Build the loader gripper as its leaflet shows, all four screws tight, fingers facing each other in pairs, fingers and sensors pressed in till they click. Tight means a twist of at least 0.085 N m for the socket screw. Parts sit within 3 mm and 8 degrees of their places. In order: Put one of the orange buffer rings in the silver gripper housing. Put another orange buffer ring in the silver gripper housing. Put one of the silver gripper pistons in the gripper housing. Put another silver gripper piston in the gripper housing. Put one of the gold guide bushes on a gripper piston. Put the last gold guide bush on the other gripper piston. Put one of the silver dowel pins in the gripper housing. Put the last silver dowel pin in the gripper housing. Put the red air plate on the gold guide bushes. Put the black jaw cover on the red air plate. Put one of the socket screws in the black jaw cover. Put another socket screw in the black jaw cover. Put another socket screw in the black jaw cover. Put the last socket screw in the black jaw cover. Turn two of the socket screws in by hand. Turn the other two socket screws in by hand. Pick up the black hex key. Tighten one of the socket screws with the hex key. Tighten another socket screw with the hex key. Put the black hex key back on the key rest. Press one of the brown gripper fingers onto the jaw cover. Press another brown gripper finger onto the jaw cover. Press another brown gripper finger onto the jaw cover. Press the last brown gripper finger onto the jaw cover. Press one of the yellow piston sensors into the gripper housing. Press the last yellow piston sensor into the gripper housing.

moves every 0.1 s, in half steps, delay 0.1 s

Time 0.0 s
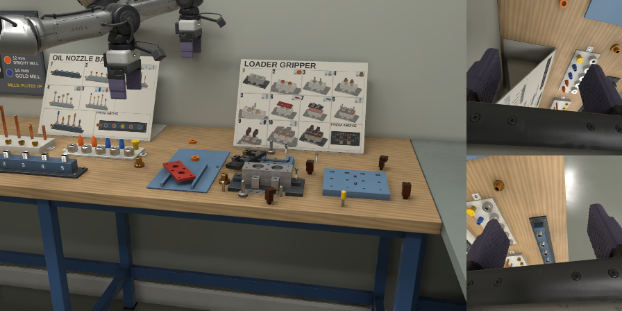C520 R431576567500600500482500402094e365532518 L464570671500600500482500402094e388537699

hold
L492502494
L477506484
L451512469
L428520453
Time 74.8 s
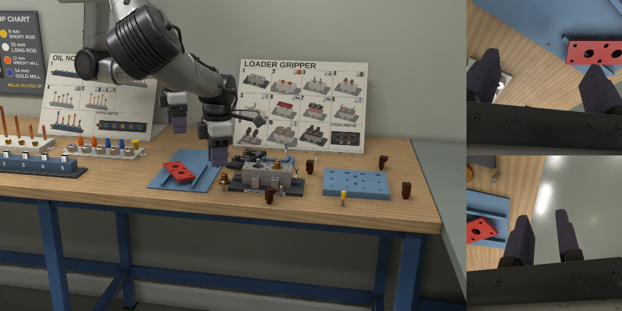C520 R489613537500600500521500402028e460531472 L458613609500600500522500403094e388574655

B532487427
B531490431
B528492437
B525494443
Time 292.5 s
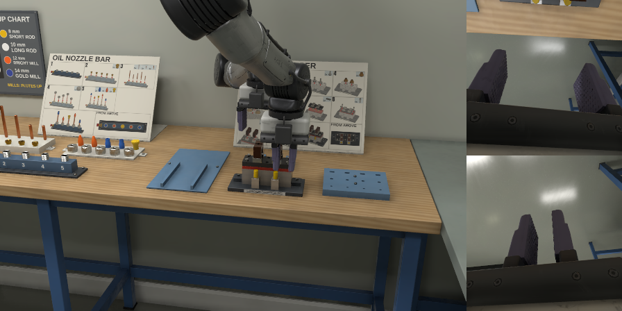C520 R525599496500600501598500481021e488509437 L515596550500600500595500468080e497574626

hold
hold
hold
hold
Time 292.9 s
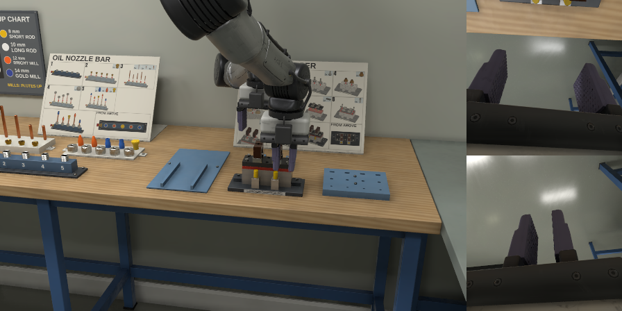C520 R525599496500600501598500481021e488509437 L515596550500600500595500468080e497574626

done
